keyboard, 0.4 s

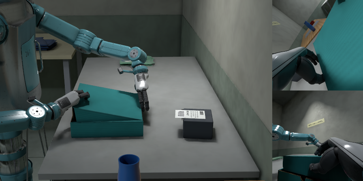R -233 565 1412, 25 39 89, 82 -58 2, 35, tips 16 20 124, 21 66 124, 5 74 125. L 27 624 1483, 15 99 -7, -10 9 99, 46, tips 15 -16 124, 22 -77 125, 4 -77 125. Base. Camera 681, 0 35 94, 100 1 0

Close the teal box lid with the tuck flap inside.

R> f11 x14 thumb -1 2 -1 index 0 -1 -1 middle 1 -1 1
